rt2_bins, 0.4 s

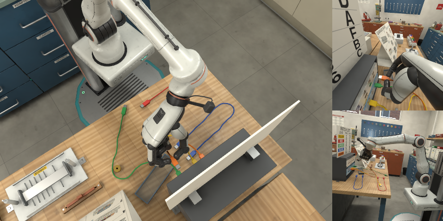R 694 -209 143, 49 -15 -86, -30 -96 0, 1, tips 25 50 154, 26 81 157, 9 64 89, -14 62 78, -32 60 71. Base. Camera 838 -335 955, -31 26 -91, 71 70 -4

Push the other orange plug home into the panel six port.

0 137 126 127 124 130 128 255 128 128 128 128 128 128 128 128 128 128 128 128 128 128 128 128 128 128
